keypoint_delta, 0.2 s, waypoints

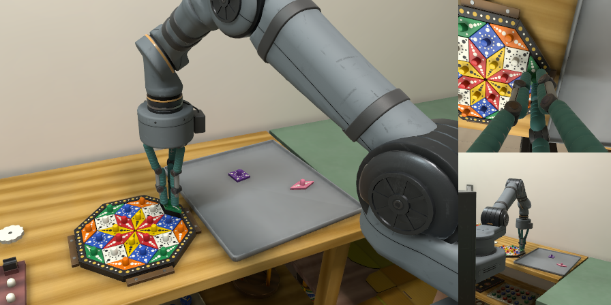R -107 486 668, 0 100 -1, 19 0 98, 11. Base. Camera 535, 1 49 87, 100 -3 0

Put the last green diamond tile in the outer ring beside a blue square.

R499505500500500505498500496
